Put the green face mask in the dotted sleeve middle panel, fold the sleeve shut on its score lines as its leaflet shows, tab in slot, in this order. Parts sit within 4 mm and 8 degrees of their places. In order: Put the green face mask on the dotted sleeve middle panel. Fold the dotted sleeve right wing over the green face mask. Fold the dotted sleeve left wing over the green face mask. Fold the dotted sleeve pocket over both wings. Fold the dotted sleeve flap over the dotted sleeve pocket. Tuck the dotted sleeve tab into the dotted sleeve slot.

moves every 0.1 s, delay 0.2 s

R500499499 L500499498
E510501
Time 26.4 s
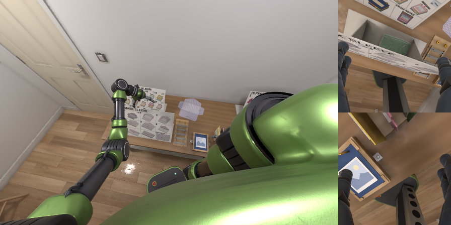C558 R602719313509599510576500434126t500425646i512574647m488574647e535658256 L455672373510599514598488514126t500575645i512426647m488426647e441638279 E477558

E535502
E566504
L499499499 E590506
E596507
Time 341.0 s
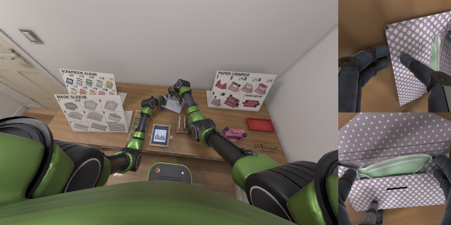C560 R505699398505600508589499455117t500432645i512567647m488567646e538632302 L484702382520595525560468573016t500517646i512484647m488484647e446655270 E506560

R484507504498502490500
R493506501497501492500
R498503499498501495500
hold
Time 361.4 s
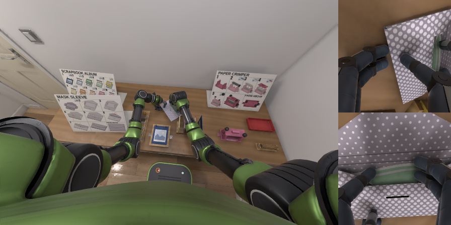C560 R509703381510599504554498416056t500463645i512536647m488537647e539646281 L482702379531595508592468524016t500517645i512484646m488484647e444651284 E506560

Rm500501500
R500498499
R500494499
R501490499500499500500 Lt500501500
R502487500500496500500m500499500
R505487502500490500500
R508488503500484501500
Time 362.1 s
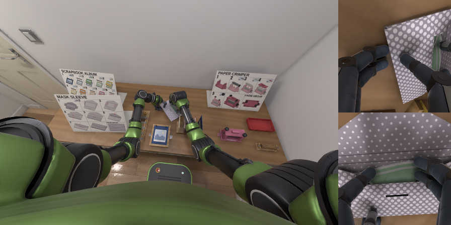C560 R509702380510599504554498416056t500463645i512536647m488537647e539647281 L482702379531595508592468523016t500517646i512484646m488484647e444651284 E506560

R510490504499480501500
R511491504499478501500
R511491504499478501500
R511492504499479501500
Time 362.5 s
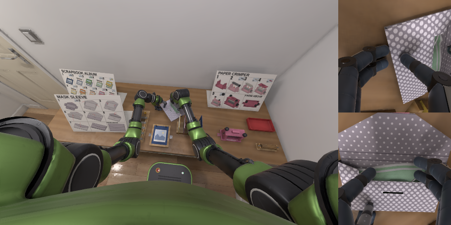C560 R511698381509600505566498424056t500463645i512536647m488537647e541646282 L482702379531595507592468524016t500517646i512484646m488484647e444651284 E506560

R508493503499484501500
hold
hold
hold
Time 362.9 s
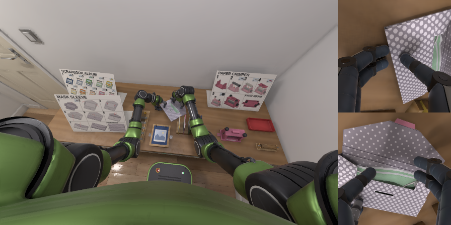C560 R514696383507600505581498442056t500463645i512536647m488537647e543645285 L481702379531595507592468524016t500517645i512484646m488484647e444651284 E506560

R500500499
hold
Rt500498501i500502501m500501501
Rt500489503i500511502m500510502
Rt500475503i500520502m500519502
